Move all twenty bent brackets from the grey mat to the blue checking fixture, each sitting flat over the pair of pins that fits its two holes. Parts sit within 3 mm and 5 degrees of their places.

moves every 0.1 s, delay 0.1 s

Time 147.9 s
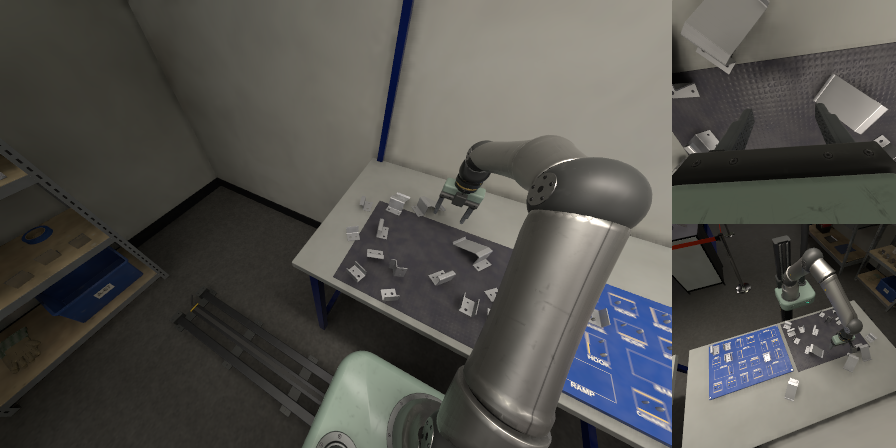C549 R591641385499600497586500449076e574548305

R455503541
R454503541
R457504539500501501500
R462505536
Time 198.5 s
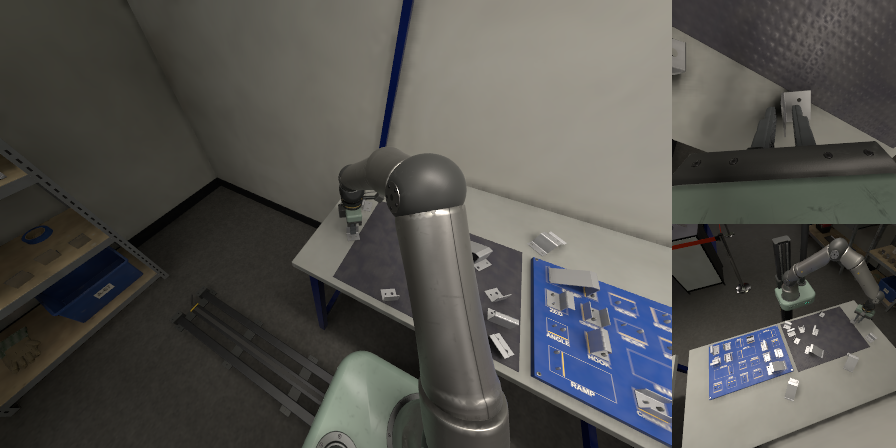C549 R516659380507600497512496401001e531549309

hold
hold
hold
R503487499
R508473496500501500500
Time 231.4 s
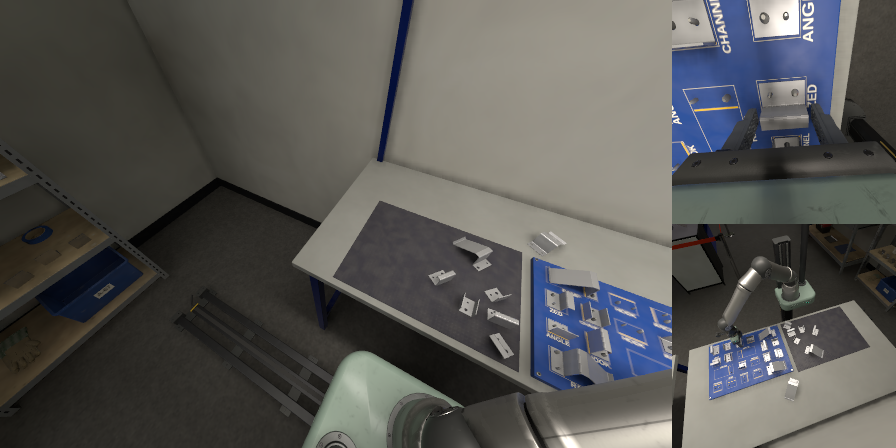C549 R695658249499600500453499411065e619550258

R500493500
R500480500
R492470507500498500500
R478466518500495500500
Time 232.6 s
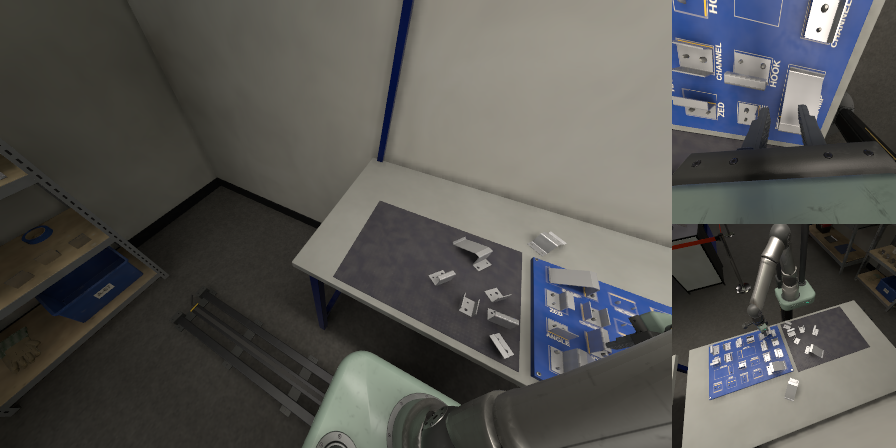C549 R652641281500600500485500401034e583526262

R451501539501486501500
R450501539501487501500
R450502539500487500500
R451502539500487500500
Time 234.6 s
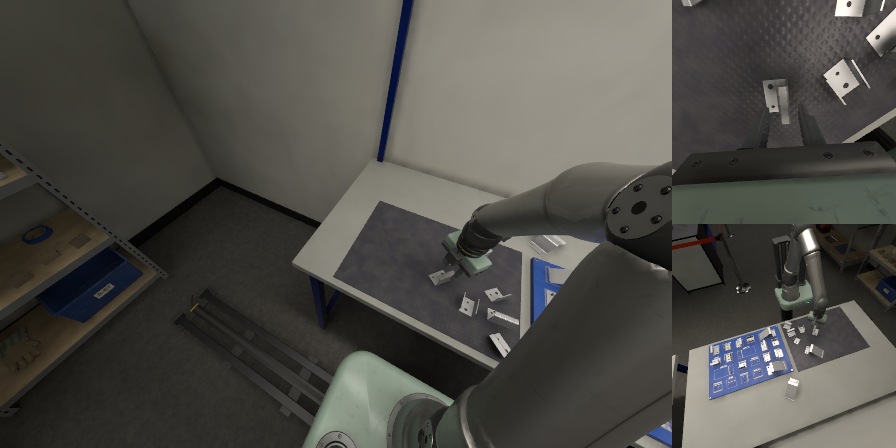C549 R585650332500600500537500407034e562524274

R501519499e507507512
R499511500
hold
hold
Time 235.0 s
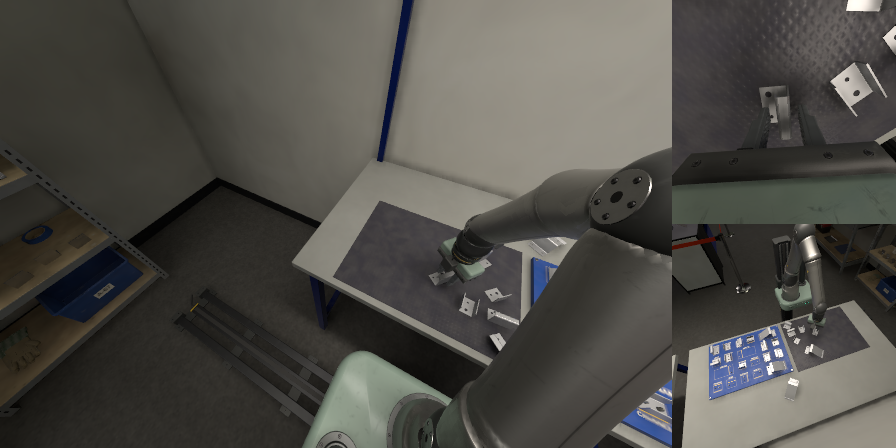C549 R585657332500600500537500407034e565527279

R500500500500500500473
hold
hold
hold
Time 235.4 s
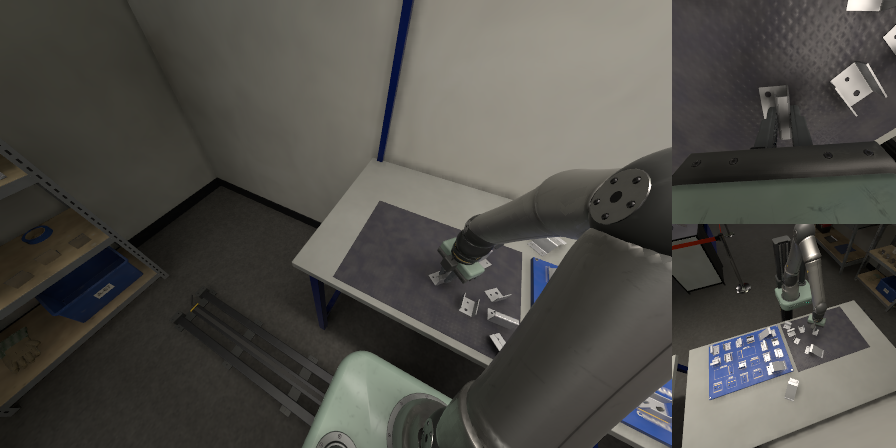C549 R585657332500600500537500407015e565527279

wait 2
R501489500500498500500
R501477500500494500500
R503464501500484500500
R506457504500474500500
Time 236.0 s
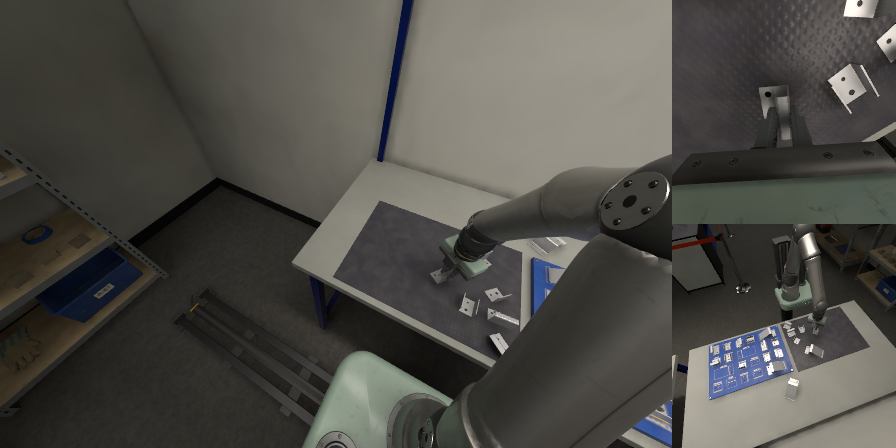C549 R585650332500600500544501410015e563524273

R514463508500473500500
R520475512500477500500
R521486513499485500500
R516493509500492499500
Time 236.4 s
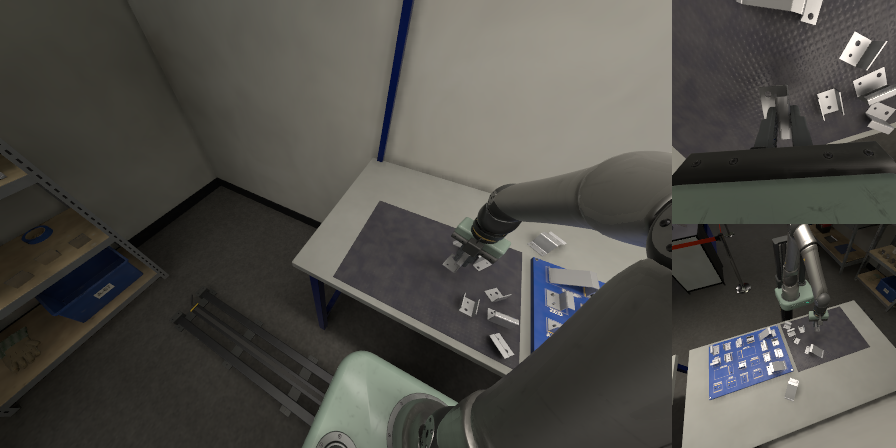C549 R592635336499600500573501432015e565523269

R508498505
R502500502500499500500
hold
hold
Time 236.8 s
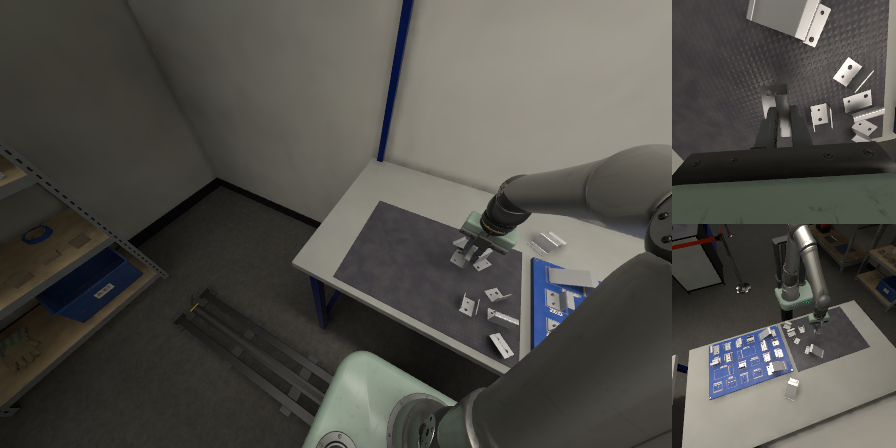C549 R595634338500600500577500436015e566523270

B500499500
B500494500
B500486500
B500475500
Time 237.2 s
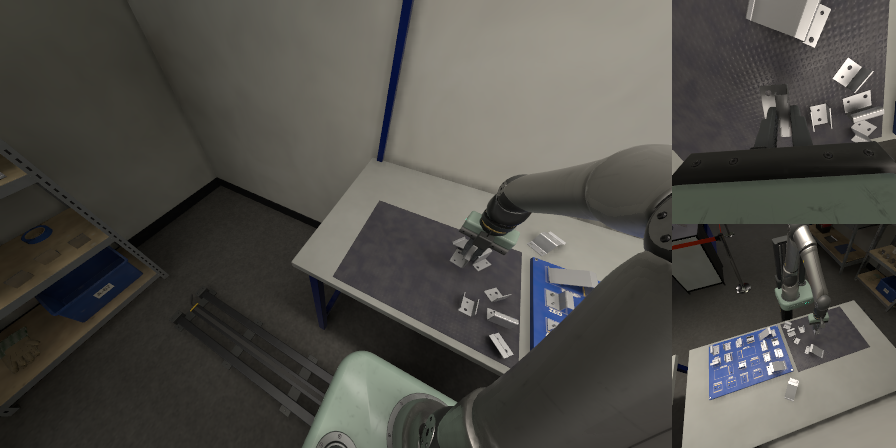C549 R595634338500600500577500436015e567523270

B500465500
B499456500
B499449500
B500444499
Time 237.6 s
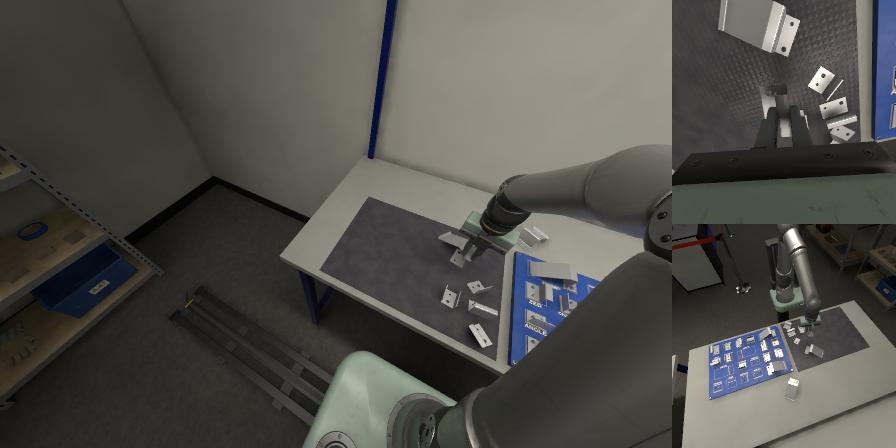C549 R595634338500600500577500436015e568523269

B499439499
B499436500
B499435500
B499436500
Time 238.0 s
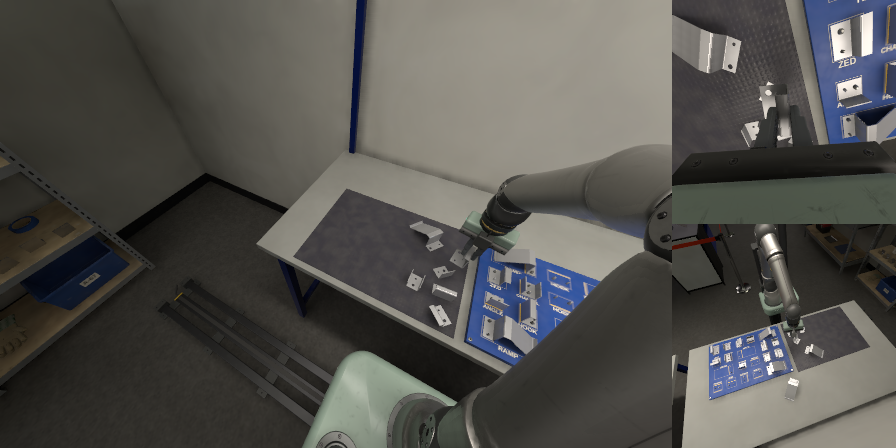C549 R595634338500600500577500436015e569523268

B500437500
B499441500
B499446499
B500453499
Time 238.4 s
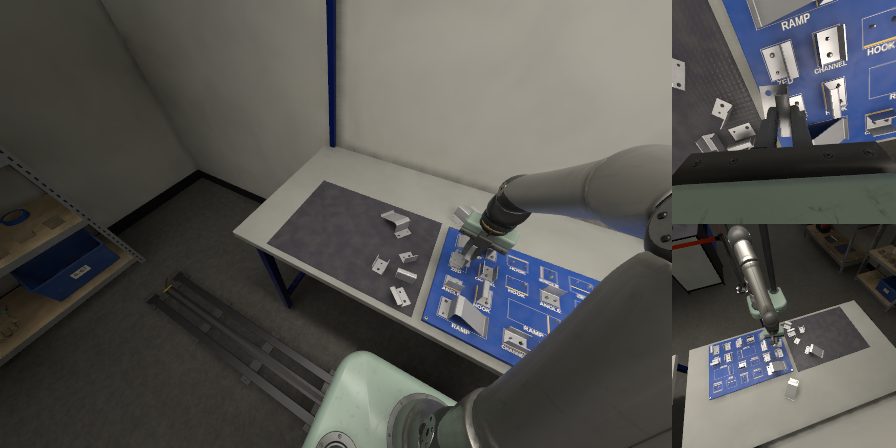C549 R595634338500600500577500436015e568523269

B500461500
B499470500
B499479500
B500489500
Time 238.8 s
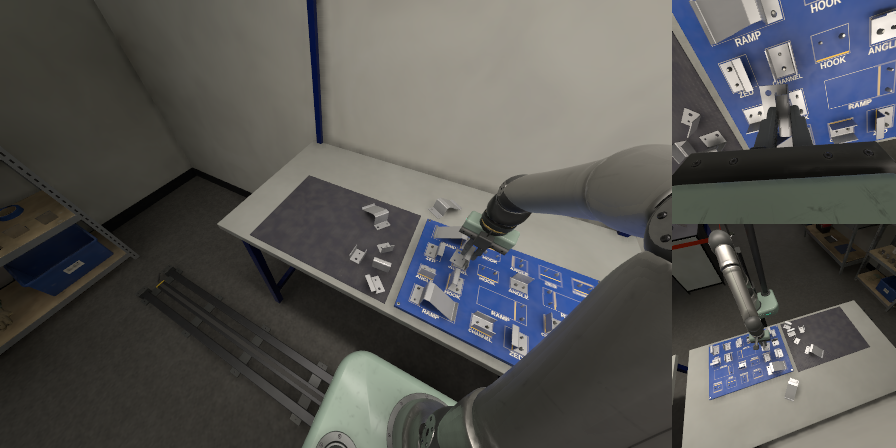C549 R595634338500600500577500436015e566523270

hold
hold
hold
R501500500
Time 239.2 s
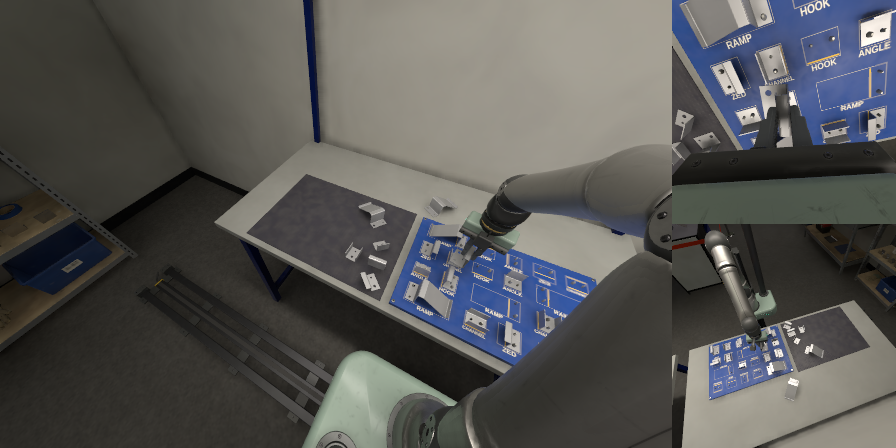C549 R595634338500600500577500436015e566523270

hold
hold
R509501506500492500500
R519501512500483500500
R527502517500473500500
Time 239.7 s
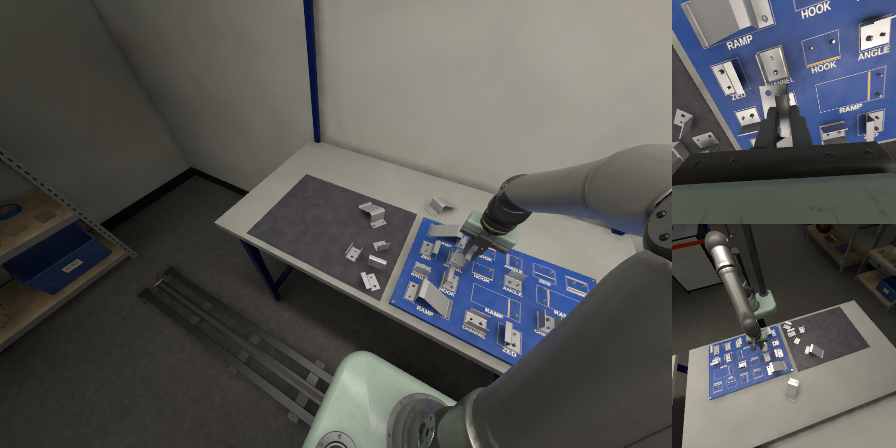C549 R598634340500600500582500443015e568525273

R529502518500463500500
R529502518500459500500
R528502518501458499500
R527502517501457499500
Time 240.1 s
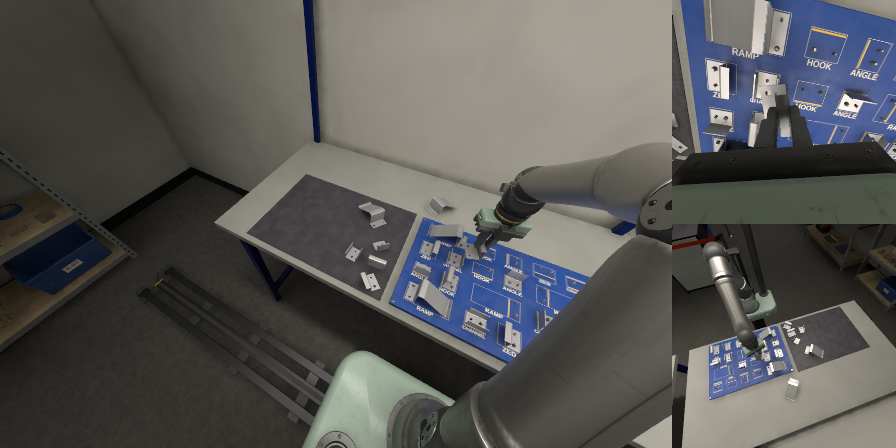C549 R610635348500600500600500496015e579530279

R526503517500457500500
R526505517500457500500
R527508517500458499500
R525513516501461499500
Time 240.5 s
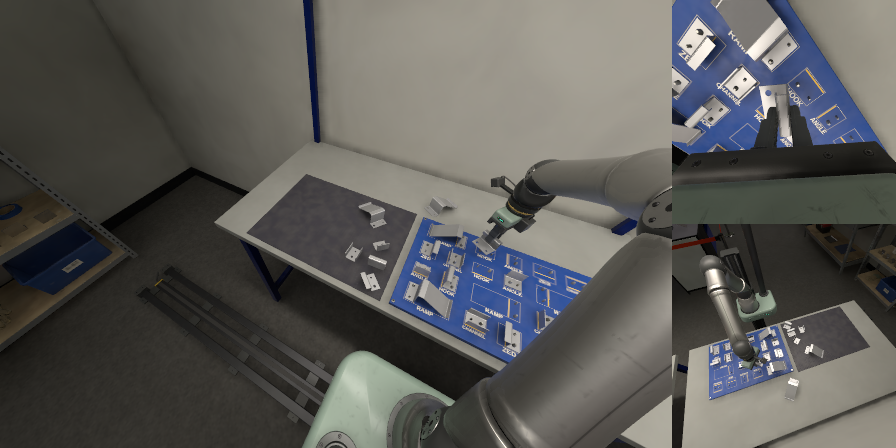C549 R622637356500600500581500559015e590538284

R521518514501466500500
R513520508500478500500
R506519504500489500500
R501511501501495499500
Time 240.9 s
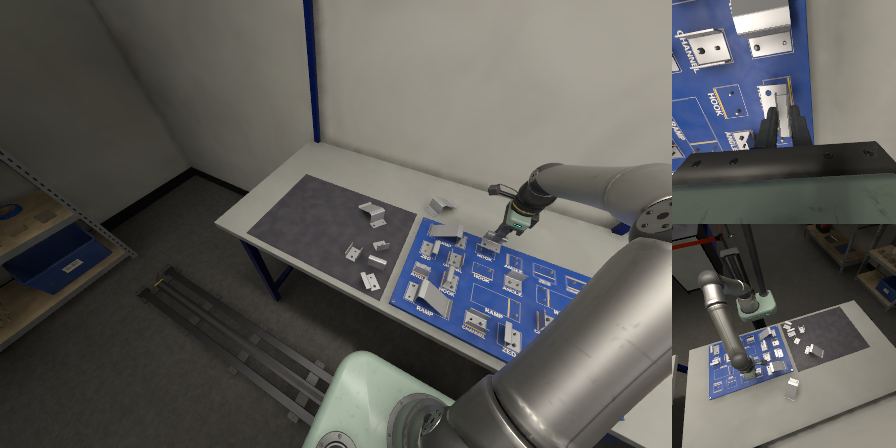C549 R630645361500600500549500587015e598546288

hold
R500500500500500500500
hold
hold
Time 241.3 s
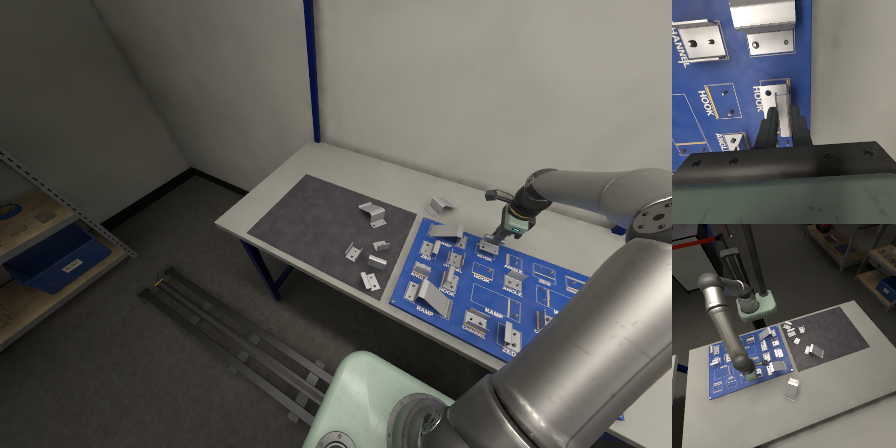C549 R630647361500600500546500589015e598546288

hold
hold
R500503500
R500506500
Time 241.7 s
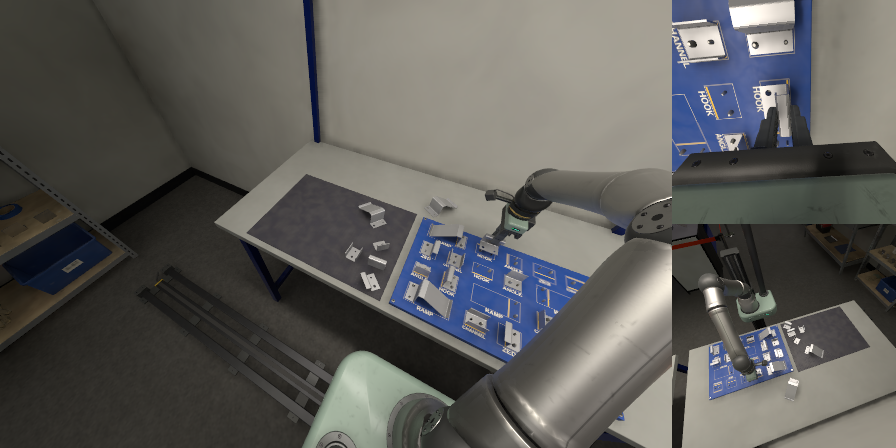C549 R630647361500600500546500589015e598546288

R500508500
R500509500
R500508500
R500506500
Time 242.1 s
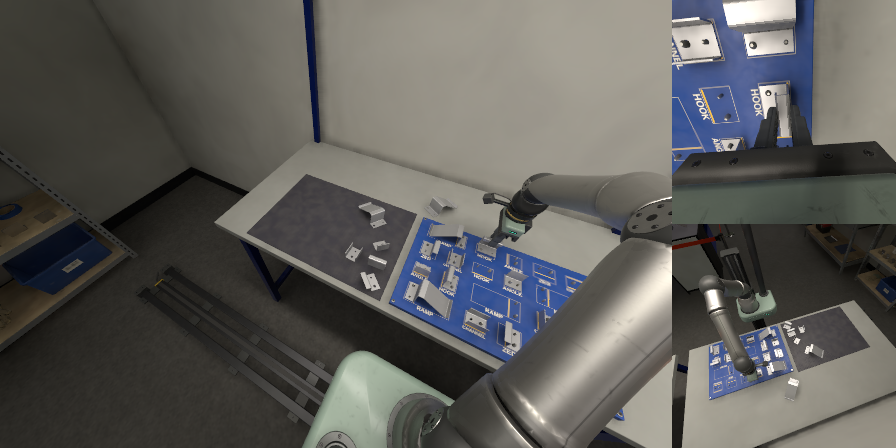C549 R630651361500600500546500589015e599548289

R500503500
hold
hold
R500500500500500500512
hold
